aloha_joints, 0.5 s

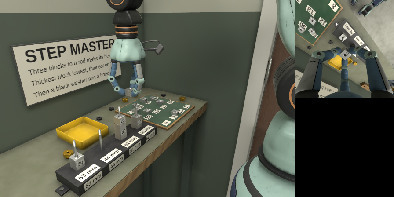R joints -8 5 115 -2 52 -96, 383 53 148, 0 -1 -100, -27 96 -1, 24, tips 0 -19 146, 18 10 146, -18 10 146. Torso joints 271. Base. Camera 12 482 354, 54 -75 -38, -82 -58 -1
[-0.145, 0.081, 2.016, -0.039, 0.907, -1.676, 0.17, 0.000, -0.019, 0.146, 0.018, 0.010, 0.146, -0.018, 0.010, 0.146, 0.271, 0.000, 0.000, 0.000]

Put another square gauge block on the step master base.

[-0.435, 0.183, 1.940, -0.081, 0.897, -1.349, 0.07, 0.000, -0.011, 0.143, 0.007, 0.004, 0.141, -0.006, 0.003, 0.140, 0.271, 0.000, 0.000, 0.000]
